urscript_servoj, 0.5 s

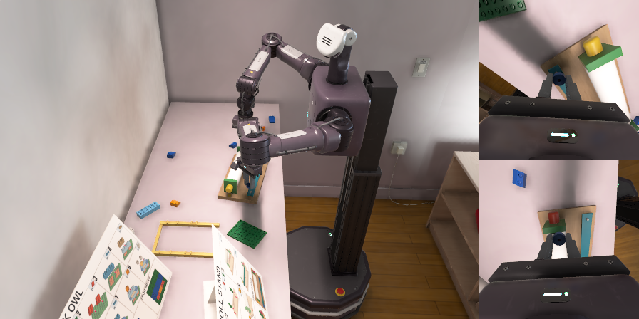R joints 108 46 -116 121 -72 4 84, 400 -177 132, 1 0 -100, -98 20 -1, 25. L joints 95 28 -110 116 -72 -4 40, 373 79 82, 0 0 -100, 69 -73 0, 25. Torso joints 699. Base. Camera 338 1364 1177, 5 -80 -60, -100 -5 -1
servoj([1.8861, 0.7997, -2.0241, 2.1108, -1.2630, 0.0626, 1.4692]) # right
rq_move(198) # right
servoj([1.6589, 0.4927, -1.9268, 2.0247, -1.2494, -0.0660, 0.6917]) # left
rq_move(197) # left
set_torso([0.699])
set_base([0.000, 0.000, 0.0000])

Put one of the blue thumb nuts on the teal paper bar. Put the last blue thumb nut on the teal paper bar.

servoj([1.7878, 0.8410, -2.0809, 2.3033, -1.2121, -0.1276, 1.2808]) # right
rq_move(255) # right
servoj([1.6642, 0.4848, -1.9361, 2.0230, -1.2438, -0.0634, 1.7737]) # left
rq_move(255) # left
set_torso([0.700])
set_base([0.000, 0.000, 0.0005])
